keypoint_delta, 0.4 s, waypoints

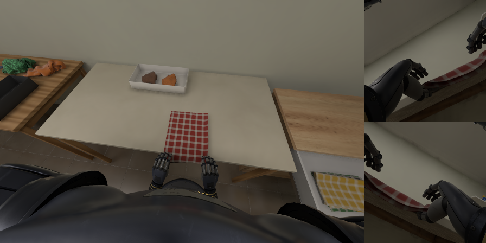R 111 657 167, -9 8 99, -1 -100 8, 42, tips 15 17 125, 21 73 125, 4 75 125, -12 74 122, -27 77 109. L -67 657 183, 36 8 93, -3 100 -8, 37, tips 16 -22 124, 21 -73 125, 4 -76 125, -13 -75 122, -28 -77 109. Base. Head 8 58. Camera 1462, 0 85 53, 100 0 0

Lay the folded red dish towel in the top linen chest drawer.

R501497496499493500500509499t499500500i500493500m500490500r500492500l500491500 L498497497501492501500509499t500496500i500506500m500505500r500508500l500508500 B500500500
